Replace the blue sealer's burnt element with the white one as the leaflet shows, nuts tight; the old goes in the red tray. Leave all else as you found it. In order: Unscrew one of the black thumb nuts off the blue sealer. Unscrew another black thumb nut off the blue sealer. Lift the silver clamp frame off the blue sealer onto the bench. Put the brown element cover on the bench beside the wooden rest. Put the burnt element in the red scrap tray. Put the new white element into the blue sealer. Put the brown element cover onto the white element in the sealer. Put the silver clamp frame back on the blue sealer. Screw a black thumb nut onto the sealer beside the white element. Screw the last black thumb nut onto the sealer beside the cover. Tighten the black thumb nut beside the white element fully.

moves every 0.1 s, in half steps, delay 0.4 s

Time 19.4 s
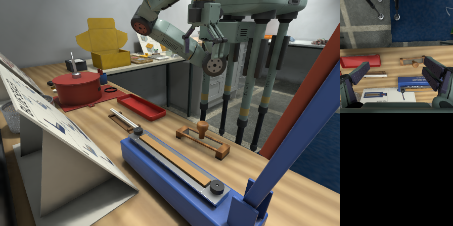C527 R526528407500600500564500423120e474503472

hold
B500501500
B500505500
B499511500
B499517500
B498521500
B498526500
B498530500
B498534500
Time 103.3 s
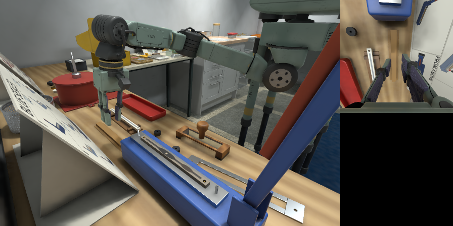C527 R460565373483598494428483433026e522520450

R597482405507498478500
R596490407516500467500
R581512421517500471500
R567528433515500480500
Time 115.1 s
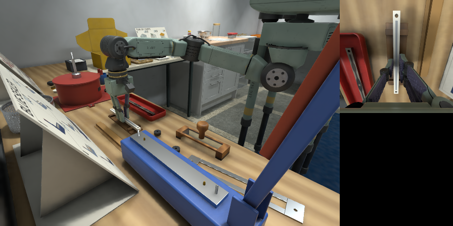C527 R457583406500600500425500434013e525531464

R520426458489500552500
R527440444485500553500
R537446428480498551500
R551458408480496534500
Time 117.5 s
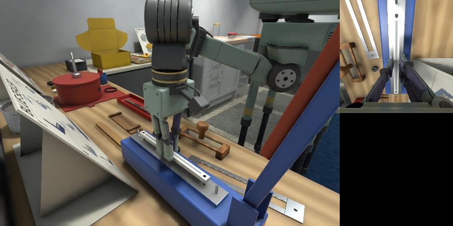C527 R500563332499600500426500433013e518518419

R500510498
R500510500
R502512501
R500510500
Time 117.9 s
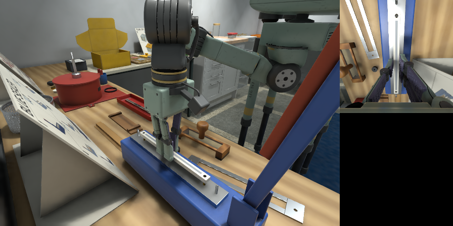C527 R500564332500600500426500433013e518518419

R500506500
hold
hold
hold
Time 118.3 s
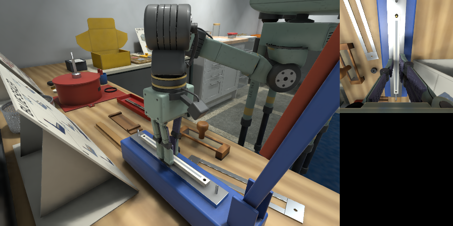C527 R500566331500600500426500433013e517519419

R500500500500500500514
hold
hold
hold
hold
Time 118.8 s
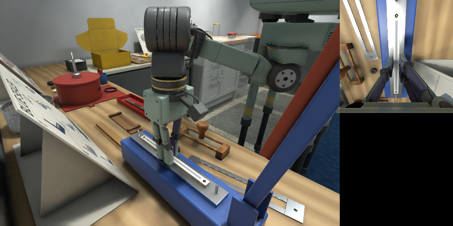C527 R500567332500600500426500433013e517520419

hold
hold
hold
R498484500500500500503
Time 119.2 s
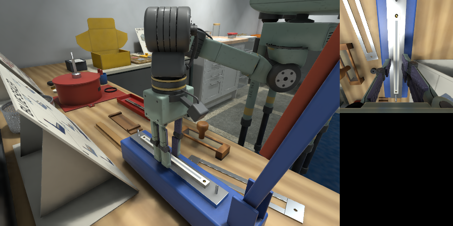C527 R500567331500600500426500433027e517520419

R495466505
R477458522497500505500
R454460545492500510500
R432470565487500520500
R417480579482500527500
R414488584486500526500
R413492588493500520500
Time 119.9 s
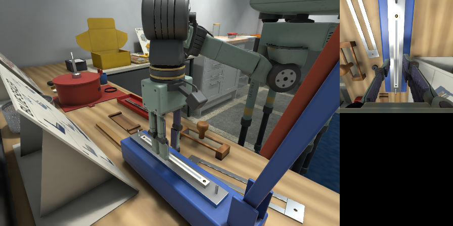C527 R497560335498600498426497433030e518516424

R416500583501500512500
R416506583
R417518585508500498500
R421534584512500489500
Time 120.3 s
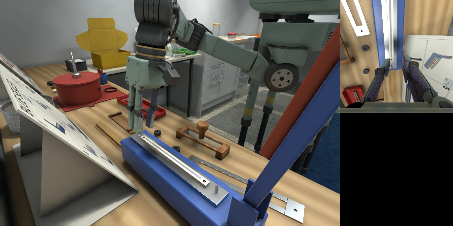C527 R480556352480597488428477434030e521517444

R430556574513500478500
R443574560513500470500
R464580538510500475500
R481576521508500483500
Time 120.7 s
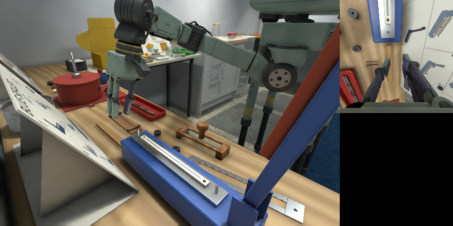C527 R462558370479597491429479433030e522520450

R492560510504500491500
R496538501
R500518500
R502506500
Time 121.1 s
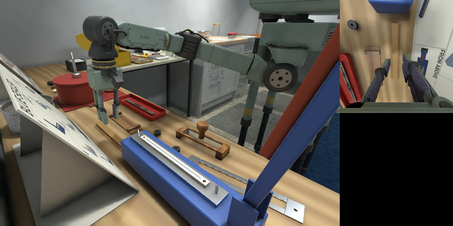C527 R452574382498600499426497432030e518529443

hold
hold
hold
R500510498
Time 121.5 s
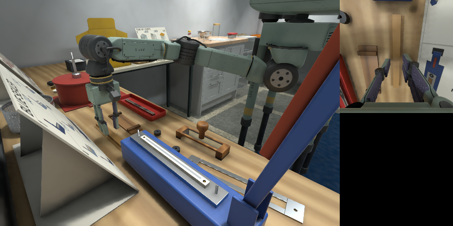C527 R451581383500600500426500432030e517531444

R500520498
R500524500
R500520500
R500512500
hold
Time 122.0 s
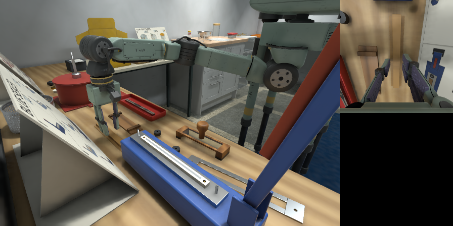C527 R451582382500600500426500432030e517532444

hold
R500500500500500500484
hold
hold
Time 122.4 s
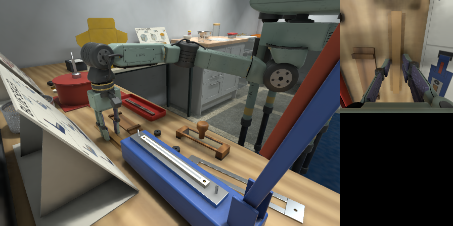C527 R451586382500600500426500432030e517534444

hold
hold
hold
hold
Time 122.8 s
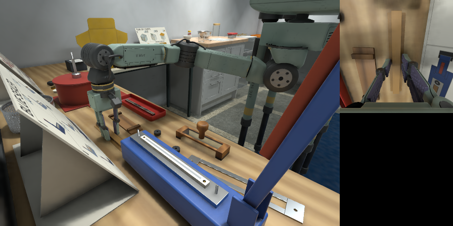C527 R451586382500600500426500432020e517534444

hold
R500476500
R502448500500500502500
R505410495499500511500
R511386487495500522500
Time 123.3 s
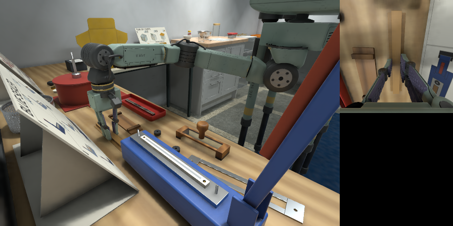C527 R451586382500600500426500432019e517534444

R522376474490500532500
R537384458488500532500
R558404438489500521500
R575430423490500509500
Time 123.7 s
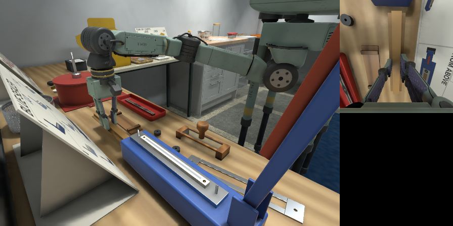C527 R452569381492600498427493432019e519525446

R586464410492500500500
R592490406495500495500
R595510403500500485500
R595522405507500478500
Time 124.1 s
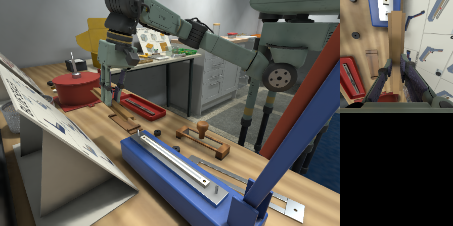C527 R464548369475596490429475434019e524514449

R594532408513500470500
R591536411517500469500
R572542428513500478500
R553548449508500490500
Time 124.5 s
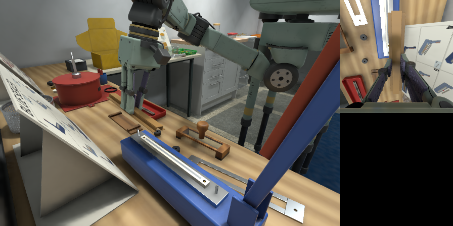C527 R483549348483598491427481434019e522511437

R528546474
R510536491
R502520500
hold
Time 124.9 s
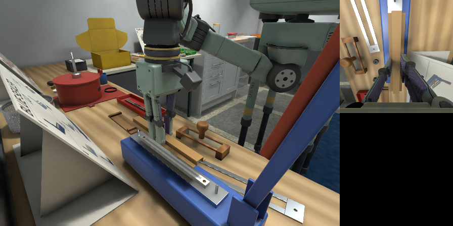C527 R499558332500600500425500433019e519514419

hold
hold
R500504498
R501506498
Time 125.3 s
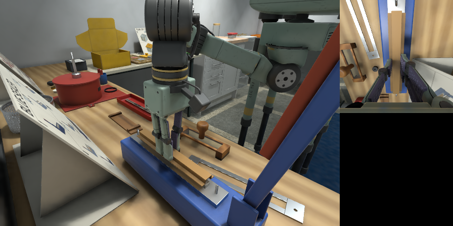C527 R501563331500600500425500433019e518516419

R501508498
R500510500
R500510500
R500508500
R500508500
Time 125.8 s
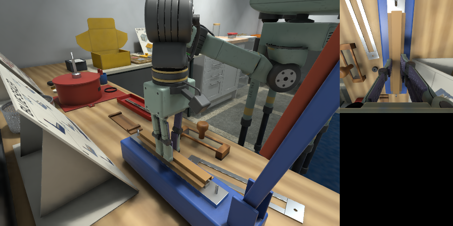C527 R501563331500600500426500433019e518517419

R500508500
R500506500
hold
hold
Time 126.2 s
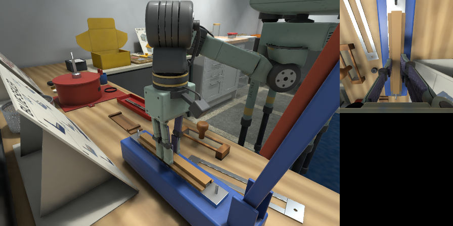C527 R501565331500600500426500433019e518518419

R500500500500498500512
hold
hold
hold
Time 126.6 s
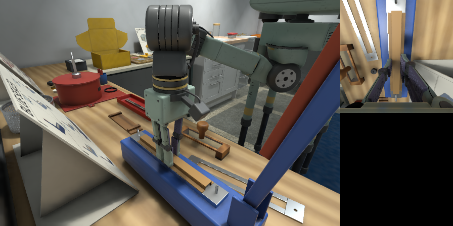C527 R501566331500600500425500433019e518518419

hold
hold
R500482500500500500529
R506464500
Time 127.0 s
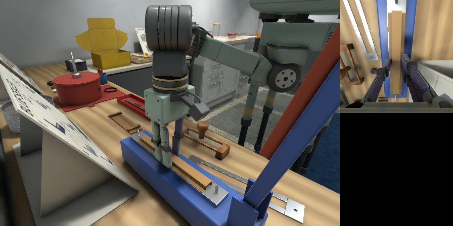C527 R501566331500600500426500433031e518518419

R532456502500498500500
R561462503500494500500
R593472501500490500500
R612490502502490500500
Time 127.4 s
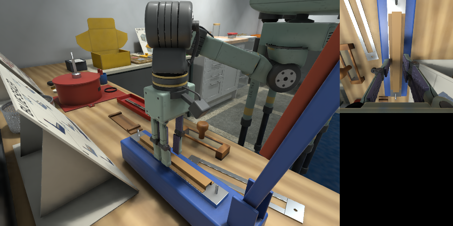C527 R501562331500600500426500433036e518516419

R615512504502488500500
R606534504500488498500
R585560503500488498500
R568584501501488498500
